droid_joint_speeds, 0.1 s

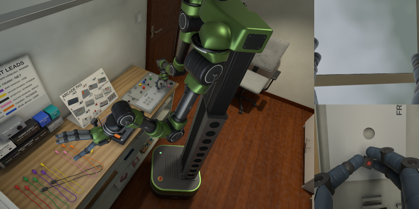R joints 69 4 68 -9 -108 -53, 219 -479 59, 30 29 -91, 89 -44 15, 7, tips 0 -12 145, 12 8 145, -12 15 147. L joints 29 9 132 0 -98 0, 566 487 565, 87 48 -13, -11 -6 -99, 126, tips 0 75 145, 12 -74 147, -12 -74 147. Torso joints 825. Base. Camera 277 833 1184, -3 -70 -72, -100 -3 7

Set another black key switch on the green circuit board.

[-0.92, -0.22, 0.28, -0.14, -0.01, -0.26, 1.00, 0.000, 0.000, 0.000, 0.000, 0.000, 0.000, 0.000, 0.000, 0.000, 0.00, 0.00, 0.00, 0.00, 0.00, 0.00, 0.00, 0.000, 0.000, 0.000, 0.000, 0.000, 0.000, 0.000, 0.000, 0.000, 0.000, 0.000, 0.000, 0.00]
